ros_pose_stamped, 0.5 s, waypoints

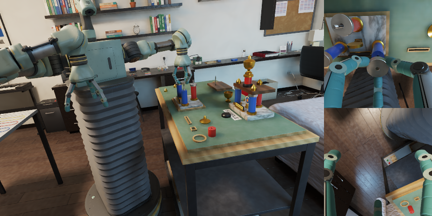R 354 -147 233, 0 0 -100, 0 100 0, 142, tips 0 -82 147, 71 41 147, -71 41 147. L 289 398 189, 0 0 -100, 100 2 0, 36, tips 0 25 146, 23 -13 146, -24 -14 146. Base. Camera 1118 -296 463, -78 50 -37, 57 82 -10
right_pose: {position: {x: 0.3544, y: -0.1466, z: 0.2333}, orientation: {x: -0.001, y: -1.000, z: 0.000, w: 0.001}}
right_gripper: {position: 0.1421}
right_thumb: {thumb_x: 0.0000, thumb_y: -0.0818, thumb_z: 0.1467}
right_index: {index_x: 0.0707, index_y: 0.0408, index_z: 0.1467}
right_middle: {middle_x: -0.0707, middle_y: 0.0408, middle_z: 0.1467}
left_pose: {position: {x: 0.2894, y: 0.3984, z: 0.1891}, orientation: {x: -0.700, y: -0.714, z: -0.001, w: 0.001}}
left_gripper: {position: 0.0363}
left_thumb: {thumb_x: 0.0000, thumb_y: 0.0251, thumb_z: 0.1460}
left_index: {index_x: 0.0225, index_y: -0.0132, index_z: 0.1458}
left_middle: {middle_x: -0.0237, middle_y: -0.0135, middle_z: 0.1459}
base: {forward: 0.0000, left: 0.0000, turn_left: 0.000}

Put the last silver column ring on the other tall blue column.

right_pose: {position: {x: 0.3544, y: -0.1465, z: 0.2334}, orientation: {x: -0.001, y: -1.000, z: 0.000, w: 0.001}}
left_pose: {position: {x: 0.2894, y: 0.3989, z: 0.1778}, orientation: {x: -0.700, y: -0.714, z: -0.001, w: 0.001}}
left_gripper: {position: 0.0216}
left_thumb: {thumb_x: 0.0000, thumb_y: 0.0152, thumb_z: 0.1421}
left_index: {index_x: 0.0110, index_y: -0.0067, index_z: 0.1407}
left_middle: {middle_x: -0.0115, middle_y: -0.0058, middle_z: 0.1409}
base: {forward: -0.0001, left: 0.0001, turn_left: 0.000}
